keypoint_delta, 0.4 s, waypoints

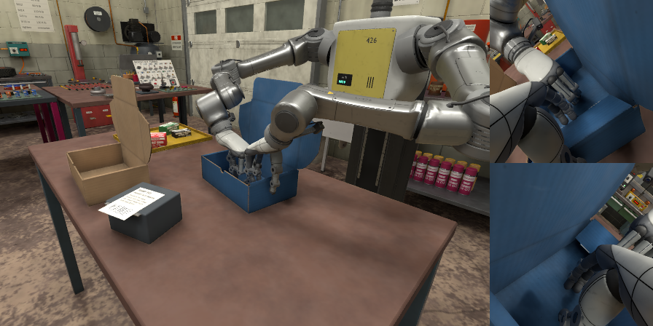R -7 366 779, 0 100 -1, 76 -1 -65, 31, tips 15 27 132, 25 73 134, 7 77 134, -11 44 70. L 55 328 663, 1 100 -1, 57 -1 -82, 59, tips 12 -12 134, 26 -86 136, 7 -88 135, -11 -43 71. Base. Camera 383, 0 38 93, 100 -1 0

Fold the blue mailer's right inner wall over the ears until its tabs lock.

R500515502497500504508499495t499497501i500505501m500501501r500500500 L493510508502491495530504456t501489500i499505500m500507500r500499497 B500500500
